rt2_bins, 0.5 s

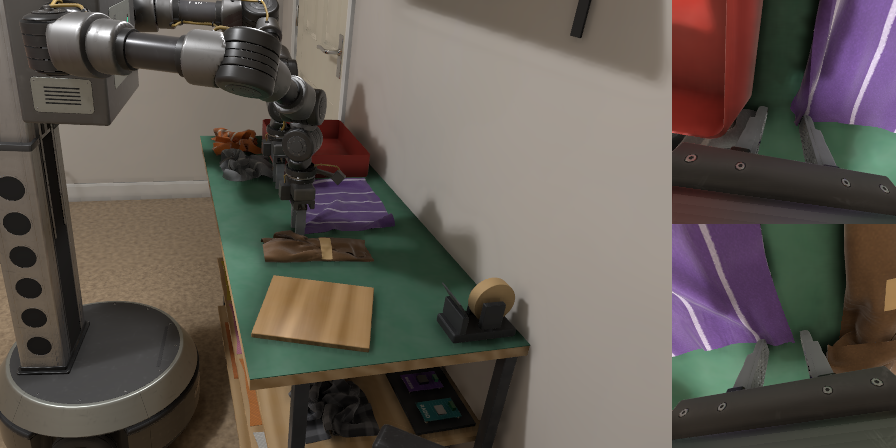R 536 -233 13, 0 1 -100, 12 -99 -1, 41. L 503 46 13, 0 0 -100, 12 -99 0, 41. Base. Camera 421 -1403 608, 15 88 -44, 99 -13 8

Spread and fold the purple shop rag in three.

0 131 128 147 128 128 101 162 131 129 146 127 128 156 161 128 128 128
